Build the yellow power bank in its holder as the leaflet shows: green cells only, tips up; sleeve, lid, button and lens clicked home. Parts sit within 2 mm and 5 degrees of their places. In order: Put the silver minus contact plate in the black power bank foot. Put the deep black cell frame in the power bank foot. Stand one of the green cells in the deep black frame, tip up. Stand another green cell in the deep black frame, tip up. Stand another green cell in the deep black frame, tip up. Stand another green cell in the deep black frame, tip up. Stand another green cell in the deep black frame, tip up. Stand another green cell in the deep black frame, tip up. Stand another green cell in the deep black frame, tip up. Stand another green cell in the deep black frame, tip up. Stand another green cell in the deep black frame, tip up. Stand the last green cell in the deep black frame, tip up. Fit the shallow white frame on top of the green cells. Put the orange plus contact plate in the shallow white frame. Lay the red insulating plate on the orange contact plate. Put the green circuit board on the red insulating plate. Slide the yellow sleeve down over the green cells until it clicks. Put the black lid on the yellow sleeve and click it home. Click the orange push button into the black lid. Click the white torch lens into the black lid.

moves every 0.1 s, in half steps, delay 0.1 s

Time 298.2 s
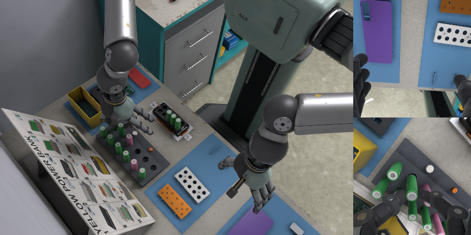C559 R469718375500600501600500497013t500484645i523592638m500514647r477592638e472619444 L554702322500600501432499573123t500571645i523431647m500431647r477431647e626609324

R537490524497492505500i500497502r500496502
R558498536496488507500i500497502r500496503e494482527
R576498545492484509500r500495503e495478530
R587496553491482511500
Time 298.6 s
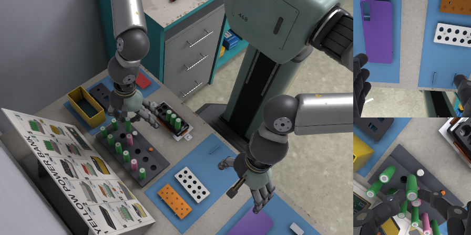C559 R478716380495600498600505504013t500484645i523587641m500514647r477587641e471614451 L554702322500600501432499573123t500571645i523431647m500431647r477431647e626609324

R592498556492482512500r500501499
R585500553493482510500r500500499
R575504549495486508500e507488500
R556508542496492507500r500497502e508490496
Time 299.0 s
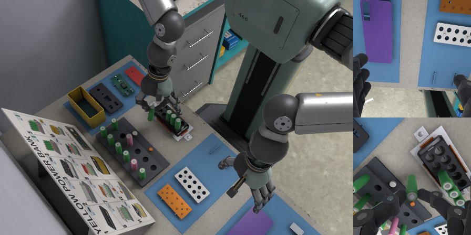C559 R497716392487599490597514517013t500484645i523586642m500514647r477584642e471610454 L554702322500600501432499573123t500571645i523431647m500431647r477431647e626609324

R540508531495496504500r500495503e506494494
R521504519e498502499
Rr500499500e498504499
hold
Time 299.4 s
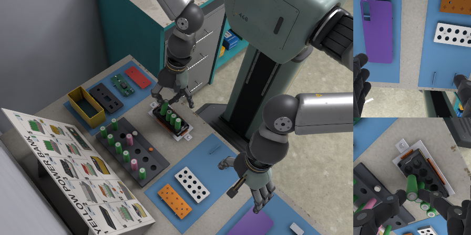C559 R504717397485598487596518519013t500484645i523586642m500514647r477580645e472609453 L554702322500600501432499573123t500571645i523431647m500431647r477431647e626609324

Rr500500499
Rr500498501
R503502499
R505506496499502497500
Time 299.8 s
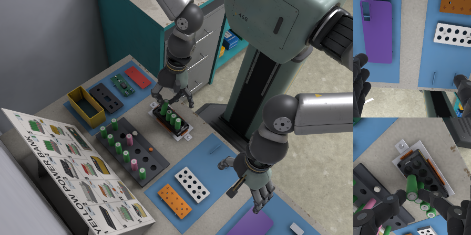C559 R503717397485598487597517519013t500484645i523586642m500514647r477580644e472610453 L554702322500600501432499573123t500571645i523431647m500431647r477431647e626609324

R504506498
R503504502
R504502508
hold
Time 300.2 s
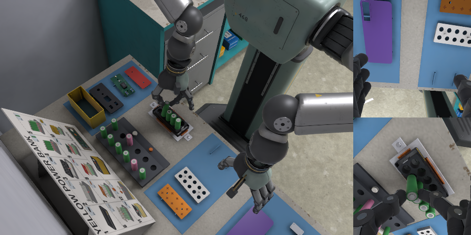C559 R504718396486598487597516518013t500484645i523586642m500514647r477578645e472611452 L554702322500600501432499573123t500571645i523431647m500431647r477431647e626609324

R498500499505500492500
R493500493512500486500
R490500493512500486500
R492500495509500489500
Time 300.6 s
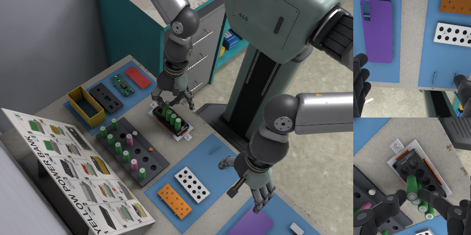C559 R504719395492599493598509519013t500484645i523586642m500514647r477578645e470613453 L554702322500600501432499573123t500571645i523431647m500431647r477431647e626609324

hold
R501498503501500498500
hold
hold
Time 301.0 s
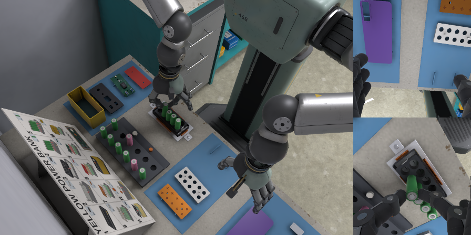C559 R503719395496600496598504519013t500484645i523586642m500514647r477578645e470613453 L554702322500600501432499573123t500571645i523431647m500431647r477431647e626609324

R498506499502500497500
R497514498505500496500t500508497m500487495
R497516498506500494500t500503499m500496499
R496512499505500496500t500499500m500501500
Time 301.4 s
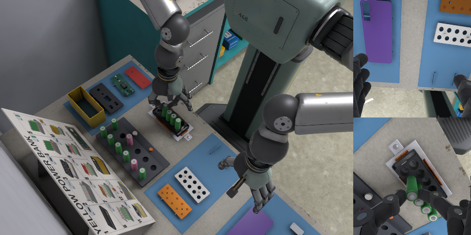C559 R503721394499600499598502519013t500484645i523586642m500514647r477578645e470615451 L554702322500600501432499573123t500571645i523431647m500431647r477431647e626609324

R497506501502500497500
Rt500499500
Rt500499500m500500499
R501496503t500497500m500502500
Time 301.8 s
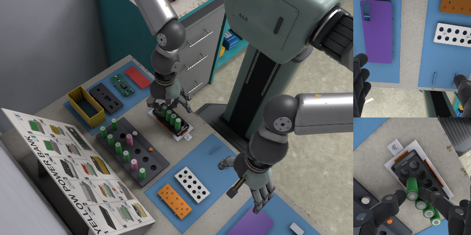C559 R502723394501600501598499519017t500482645i523586642m500516647r477578645e469616451 L554702322500600501432499573123t500571645i523431647m500431647r477431647e626609324

R501480503499500502500t500493500i500505496m500506500r500508496
R496466502501500503500t500494500i500509494r500514492
R477464495501504503500t500497500i500510493r500517489
R453472488501508503500t500499500i500510492r500515489
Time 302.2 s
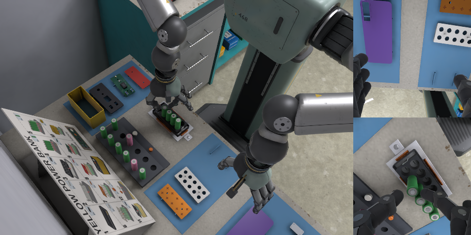C559 R501718394500600501598500519027t500477645i523592638m500521647r477588640e470613453 L554702322500600501432499573123t500571645i523431647m500431647r477431647e626609324

R427486480500512500500r500511492e499496509
R409496474500514500500r500507494
R403500472500514500500
R406502476500516500500i500505496r500501499
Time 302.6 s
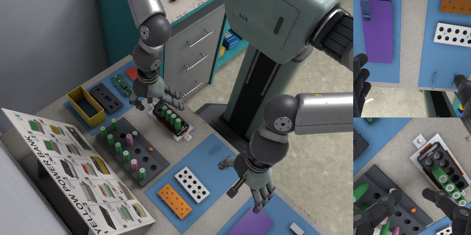C559 R487715389500600501599500511028t500476645i523596635m500522647r477602630e470613454 L554702322500600501432499573123t500571645i523431647m500431647r477431647e626609324

R410502477499516502500r500504496
R416502478499514502500r500504496
R441514485499510502500i500504496r500504496
R463526490499506502500i500503497e502518479
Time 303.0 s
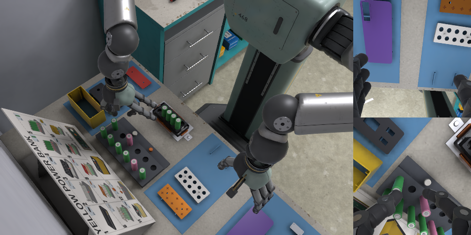C559 R467716383500600501600500500028t500476645i523600632m500522647r477600632e469617452 L554702322500600501432500573123t500571645i523431647m500431647r477431647e626609324

R483534496i500503497
R497534501
R502522504
hold
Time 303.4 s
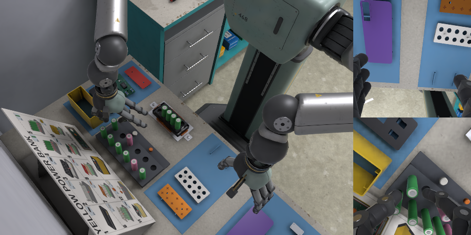C559 R462723382500600501600500497028t500476645i523600632m500522647r477600632e468621449 L554702322500600501432499573123t500571645i523431647m500431647r477431647e626609324

Ri500504496
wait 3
Rt500504500i500503497m500496500r500503497
Rt500505500m500494500
Rt500505500
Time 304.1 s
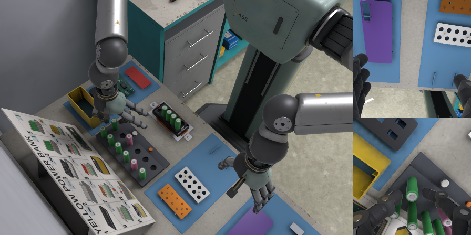C559 R462724382500600501600500497025t500478645i523600632m500521647r477600632e468621450 L554702322500600501432499573123t500571645i523431647m500431647r477431647e626609324

Rt500505500i500503497m500494500
Rt500505500m500494500
Rt500505500m500494500
Rt500503499i500503497m500495498r500503497
Rt500506497i500501499m500489495r500501499
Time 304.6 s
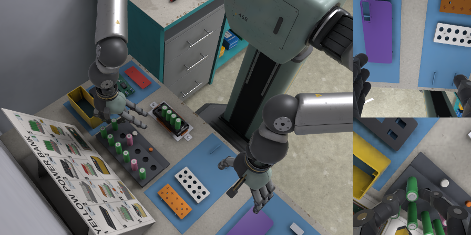C559 R462724382500600501600500497014t500483645i523598633m500515647r477598633e468621450 L554702322500600501432499573123t500571645i523431647m500431647r477431647e626609324

Rt500510495i500498502m500483492r500498502
Ri500495504r500495504
R501488503t500511496i500494504m500483493r500494504
R501472503i500494504r500494504
R502462501i500495504r500495504
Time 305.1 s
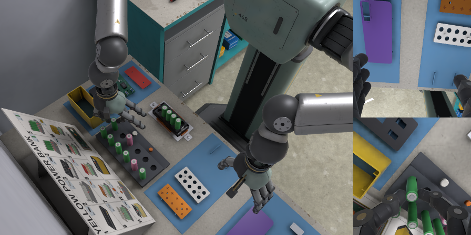C559 R462721382500600501600500497013t500483645i523591638m500514647r477591638e469620450 L554702322500600501432499573123t500571645i523431647m500431647r477431647e626609324

R501460503i500493504r500493504
R510468507499498502500
R529484514498494503500
R553496525497490505500i500496502r500496502
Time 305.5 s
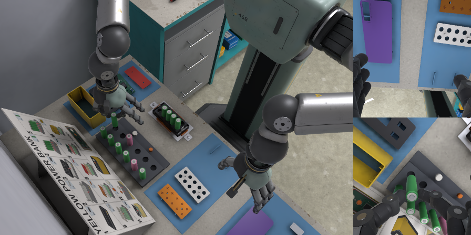C559 R465716383498600500600502499013t500483645i523584642m500514647r477585642e469616453 L554702322500600501432499573123t500571645i523431647m500431647r477431647e626609324

R573496534495486508500i500495502r500495502e497482527
R590496542493484510500e498478528
R597498545491482511500i500496502r500496502e500482522
R595500545491482511500e504484512
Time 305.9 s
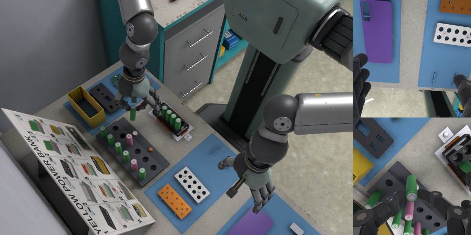C559 R483715391491599494599510511013t500483645i523580644m500514647r477580644e468612459 L554702322500600501432499573123t500571645i523431647m500431647r477431647e626609324

R587502546493484510500
R572504540496488507500
R551508536495494504500
R531508525496498502500
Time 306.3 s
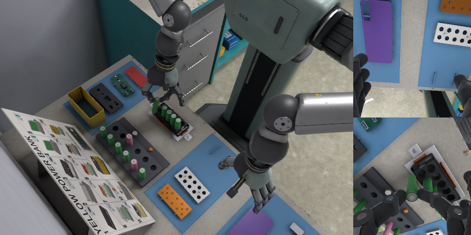C559 R497716399486598488597516519013t500484645i523578645m500514647r477578645e469609459 L554702322500600501432499573123t500571645i523431647m500431647r477431647e626609324

hold
hold
R501498503
hold
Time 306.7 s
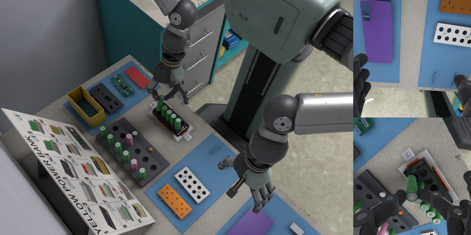C559 R500717401485598487597517519013t500484645i523578645m500514647r477578645e470610458 L554702322500600501432499573123t500571645i523431647m500431647r477431647e626609324

R502500501
R503504499499502497500
R504506498498502496500
R504506501
R504504505
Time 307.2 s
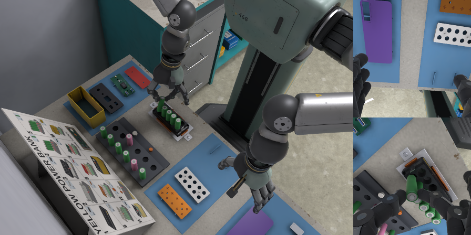C559 R500718400486598487597516518013t500484645i523578645m500514647r477578645e469611458 L554702322500600501432499573123t500571645i523431647m500431647r477431647e626609324

R506502506
R501500503502500497500
R493500496509498489500
R490500493514500485500
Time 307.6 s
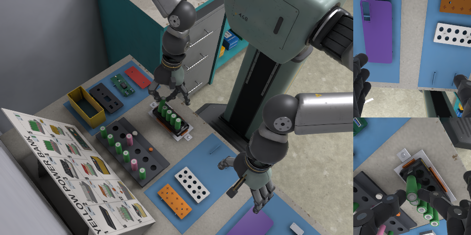C559 R501719400489599488597513519013t500484645i523578645m500514647r477578645e468612459 L554702322500600501432499573123t500571645i523431647m500431647r477431647e626609324

R492500495510500488500
R495498497505500492500
R500498500
hold
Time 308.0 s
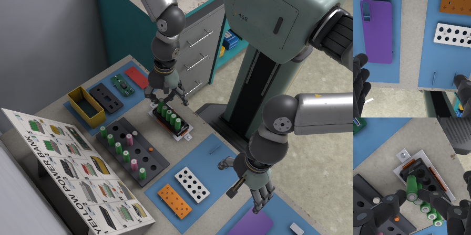C559 R499719399497600495598504519013t500484645i523578645m500514647r477578645e468613459 L554702322500600501432499573123t500571645i523431647m500431647r477431647e626609324

hold
hold
R497506501504500498500
R496514499506500494500t500508497m500487495
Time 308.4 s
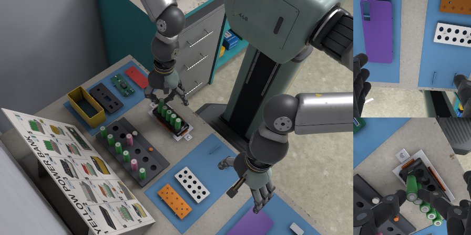C559 R499719399497600496598504519013t500484645i523578645m500514647r477578645e468614458 L554702322500600501432499573123t500571645i523431647m500431647r477431647e626609324

R497516498506500494500t500503499m500496498e502508487
R497512498503500495500t500499500m500501500
hold
R499500502500500500500t500499500
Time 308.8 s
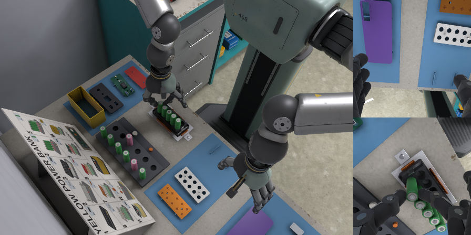C559 R498723398501600500598499519016t500483645i523578645m500516647r477578645e467615457 L554702322500600501432499573123t500571645i523431647m500431647r477431647e626609324

Rt500499500m500500499
R501496503t500497500m500502500
R501480503502500501500t500493500i500508496m500507500r500508496
R501462498501500503500t500494500i500514492m500506500r500514492
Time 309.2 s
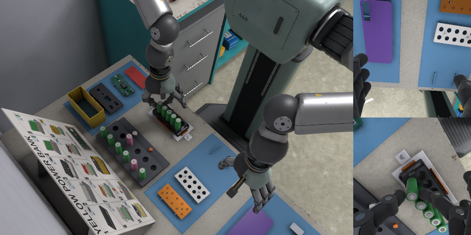C559 R498722398501600500598499519018t500481645i523578645m500517647r477578645e468615456 L554702322500600501432499573123t500571645i523431647m500431647r477431647e626609324

R496464473501504503500t500497500i500514492m500504500r500514492
R490476443502506501500i500513491r500513491
R483490417502508501500i500512491r500512491
R478498402500512500500i500509493
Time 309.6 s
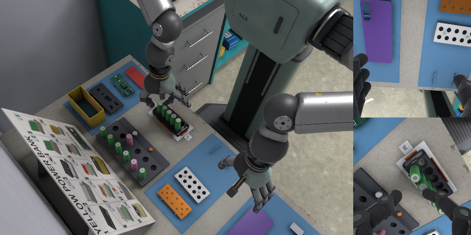C559 R497715389500600501599500516028t500476645i523595636m500522647r477595635e472613449 L554702322500600500432500573123t500571645i523431647m500431647r477431647e626609324

R479500398500512500500e542512422
R479500398499512502500i500502498r500502498
R479498398497512501500
R479500400497510501500i500501499r500501499
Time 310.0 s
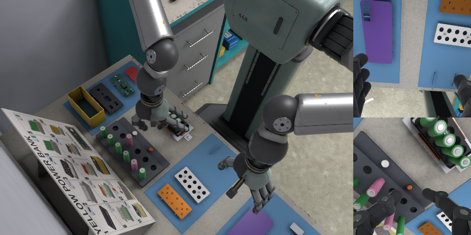C559 R492716366500600502600500507028t500476645i523601630m500522647r477601630e483616432 L554702322500600501432500573123t500571645i523431647m500431647r477431647e626609324

R477500401499510502500i500503497
R478504406499512502500
R483512427499510502500
R490522450
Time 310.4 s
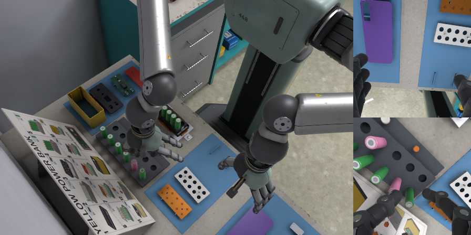C559 R488717344500600502600500498028t500476645i523601631m500522647r477602629e498626415 L554702322500600501432499573123t500571645i523431647m500431647r477431647e626609324

R494532477497502501500
R496536495
R497522505
hold
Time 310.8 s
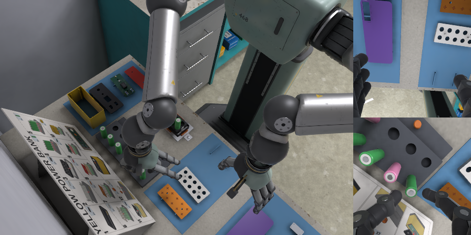C559 R487723339500600502600500497028t500476645i523600631m500522647r477602629e502632411 L554702322500600501432499573123t500571645i523431647m500431647r477431647e626609324

R502498504
hold
hold
hold
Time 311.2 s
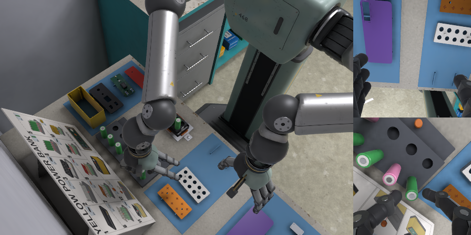C559 R487724339500600501600500497028t500476645i523600631m500522647r477602629e501632412 L554702322500600501432499573123t500571645i523431647m500431647r477431647e626609324

R498498506
R500498507
hold
hold
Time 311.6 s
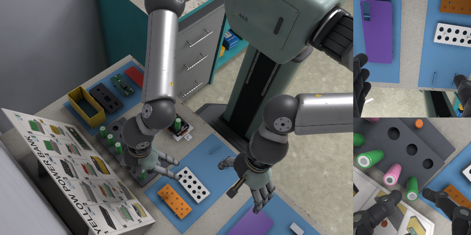C559 R487724339500600501600500497028t500476645i523600631m500522647r477602629e501632412 L554702322500600501432499573123t500571645i523431647m500431647r477431647e626609324

hold
Rt500504500i500502498m500496500
Rt500505500m500494500
Rt500505500
Rt500505500m500494500
Rt500505500m500494500
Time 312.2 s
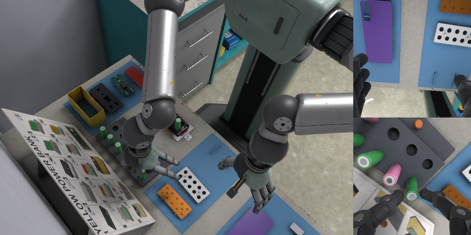C559 R487724340500600501600500497020t500480645i523600632m500518647r477602629e501632412 L554702322500600501432499573123t500571645i523431647m500431647r477431647e626609324

Rt500505500m500494500
Rt500502499m500495498
Rt500506497i500501499m500489495r500496503
Rt500510495i500497502m500484492r500494505
Ri500494505m500484493r500494505
R499490504t500511496i500494505m500484493r500494505
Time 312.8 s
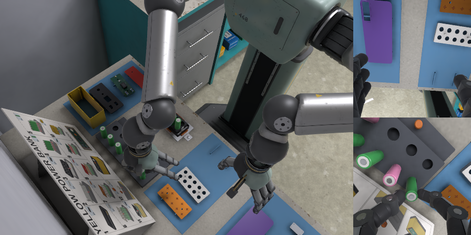C559 R487724340500600501600500497013t500483645i523598634m500514647r477599632e501632412 L554702322500600501432499573123t500571645i523431647m500431647r477431647e626609324

R499474504i500496503r500494505
R501462506i500497502r500493505
R501458506i500497502r500493504
R506464513499500502500r500493504
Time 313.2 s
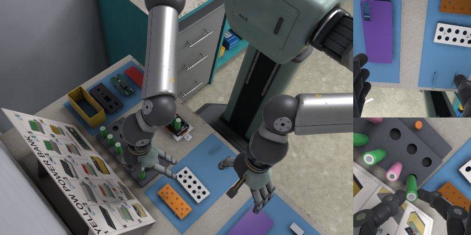C559 R487718340500600501600500497013t500483645i523590639m500514646r477591638e501628413 L554702322500600501432499573123t500571645i523431647m500431647r477431647e626609324

R515474532i500498501r500493504
R530480556498500503500i500498501r500493504e452458547
R541474575495500504500e441450564
R550468588495500504500i500497502r500495502e441454571
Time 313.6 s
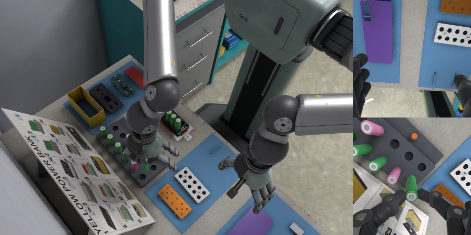C559 R490714345498600500600502497013t500483645i523588641m500514646r477584642e495621419 L554702322500600501432499573123t500571645i523431647m500431647r477431647e626609324

R552466592495500504500e450460568
R554468593498500503500i500497502r500497501
R554472593498500503500
R559476592497500505500i500500499
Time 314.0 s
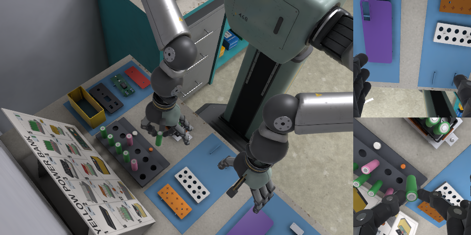C559 R500707364494600496600506497013t500483644i523585642m500514646r477579645e483611435 L554702322500600501432499573123t500571645i523431647m500431647r477431647e626609324

R564482588493500507500e489474538
R569490581492500509500i500499500
R568500571492500509500i500495502
R552522551496500507500
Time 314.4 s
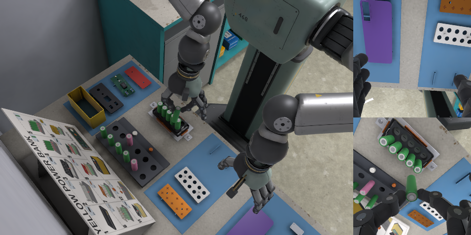C559 R514703383488599489599512496013t500483644i523584642m500514646r477578645e480606444 L554702322500600501432499573123t500571645i523431647m500431647r477431647e626609324

R526548526498500503500i500495502
R506560509
R497556501e495532478
R496536499
